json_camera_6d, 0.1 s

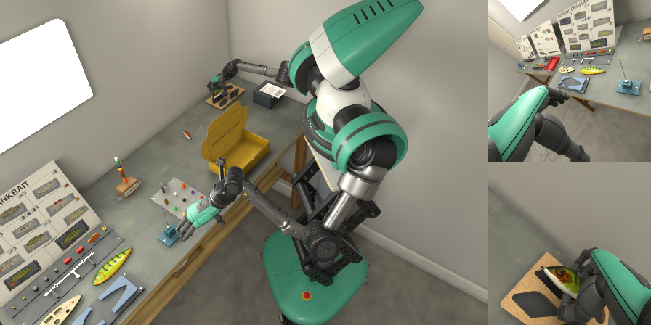R -134 -356 1987, 5 69 73, -86 -34 37, 25, tips 17 20 106, 17 74 107, 6 45 62, -10 43 56, -22 41 51. L -124 190 1128, 4 68 73, 97 -19 13, 96, tips 15 12 123, 21 -106 124, 4 -106 125, -13 -107 122, -28 -104 102. Base. Camera 1230, -4 -68 -73
{"right": {"position": [-0.134, -0.356, 1.987], "rotation": [-0.502, 0.644, -0.578, -0.864, -0.337, 0.375], "gripper": 0.025, "thumb": [0.017, 0.020, 0.106], "index": [0.017, 0.074, 0.107], "middle": [0.006, 0.045, 0.062], "ring": [-0.010, 0.043, 0.056], "little": [-0.022, 0.041, 0.051]}, "left": {"position": [-0.124, 0.190, 1.128], "rotation": [-0.226, -0.706, 0.671, 0.973, -0.190, 0.129], "gripper": 0.096, "thumb": [0.015, 0.012, 0.123], "index": [0.021, -0.106, 0.124], "middle": [0.004, -0.106, 0.125], "ring": [-0.013, -0.107, 0.122], "little": [-0.028, -0.104, 0.102]}, "base": [0.000, 0.000, 0.000]}

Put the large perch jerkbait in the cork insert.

{"right": {"position": [-0.135, -0.354, 1.990], "rotation": [-0.502, 0.644, -0.577, -0.864, -0.337, 0.375], "gripper": 0.009, "thumb": [0.017, 0.023, 0.105], "index": [0.017, 0.070, 0.106], "middle": [0.006, 0.044, 0.063], "ring": [-0.010, 0.043, 0.056], "little": [-0.021, 0.041, 0.051]}, "left": {"position": [-0.124, 0.190, 1.128], "rotation": [-0.226, -0.706, 0.671, 0.973, -0.190, 0.129], "gripper": 0.096, "thumb": [0.015, 0.012, 0.123], "index": [0.021, -0.106, 0.124], "middle": [0.004, -0.106, 0.125], "ring": [-0.013, -0.107, 0.122], "little": [-0.028, -0.104, 0.102]}, "base": [0.000, 0.000, 0.000]}
